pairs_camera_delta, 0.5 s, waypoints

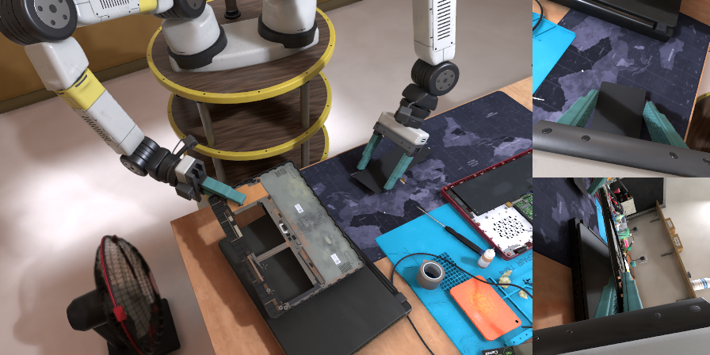R -59 50 852, 89 39 -24, 0 -53 -85, 8. L 269 -8 957, -36 82 44, -62 -57 54, 75. Camera 781, -8 -64 -76

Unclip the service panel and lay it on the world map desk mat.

R: position x=+0 y=+0 z=+0 rotation rx=-0.1 ry=+0.2 rz=-0.1 grip=-8 | L: position x=+1 y=+8 z=+9 grip=-9
